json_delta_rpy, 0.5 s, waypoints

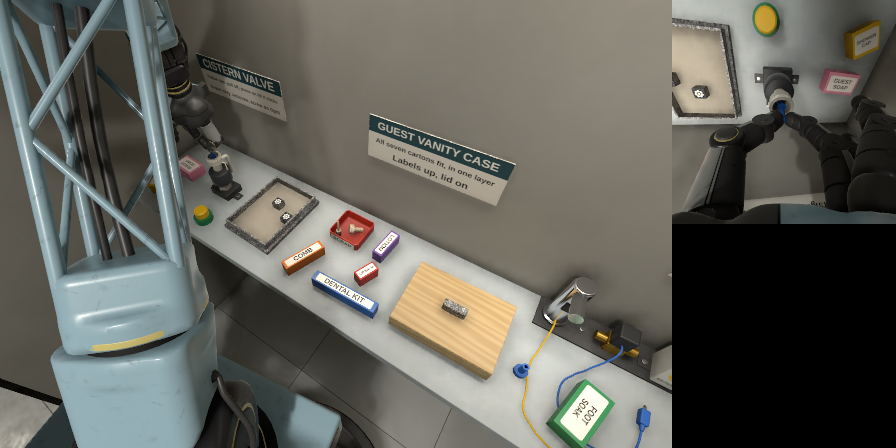R 621 467 179, 15 8 -98, 16 98 11, 0, tips 0 -12 174, 30 96 175, 0 10 177, -30 97 175. Camera 102 -169 745, 55 29 -78, 41 -91 -5

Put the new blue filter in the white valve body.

{"arm": {"position": {"x": -0.3, "y": 0.4, "z": -12.9}, "rotation": {"roll": 0.0, "pitch": 0.1, "yaw": 0.0}, "thumb": {"thumb_x": 0.0, "thumb_y": 18.0, "thumb_z": -8.8}, "index": {"index_x": 0.0, "index_y": -0.7, "index_z": 0.5}, "middle": {"middle_x": 0.0, "middle_y": -30.0, "middle_z": -16.0}, "ring": {"ring_x": 0.0, "ring_y": -2.0, "ring_z": 0.9}}}
